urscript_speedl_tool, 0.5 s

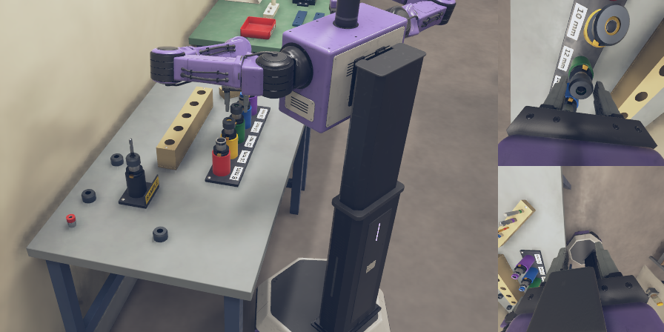R 351 852 1994, 0 100 0, 100 0 -1, 54. L -28 984 1654, 0 100 0, -100 0 4, 50. Base. Camera 1125, 1 60 80, 100 -1 0

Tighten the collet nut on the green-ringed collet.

speedl(in_tool([0.000, 0.000, 0.000, 0.00, 0.00, 0.00]), a=5) # right
rq_move(109) # right
speedl(in_tool([0.000, 0.000, 0.001, 0.00, 0.00, -0.09]), a=5) # left
rq_move(170) # left
set_base([0.000, 0.000, 0.000])
